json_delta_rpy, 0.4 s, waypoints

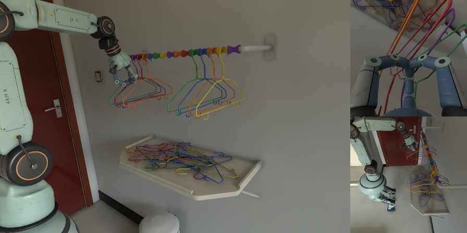R 429 42 390, 47 5 -88, -2 100 5, 0, tips 0 -8 132, 6 6 133, -5 6 132. Base. Camera -181 -710 490, 74 62 -27, 63 -78 -7

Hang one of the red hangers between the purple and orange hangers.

{"arm": {"position": {"x": 0.7, "y": 1.9, "z": -1.0}, "grip": 0.07, "thumb": {"thumb_x": 0.0, "thumb_y": -8.1, "thumb_z": 0.5}, "index": {"index_x": 8.5, "index_y": 2.5, "index_z": -1.0}, "middle": {"middle_x": -8.5, "middle_y": 2.5, "middle_z": -1.0}}, "base": {"forward": 0.0, "left": 0.2, "turn_left": 0.0}}
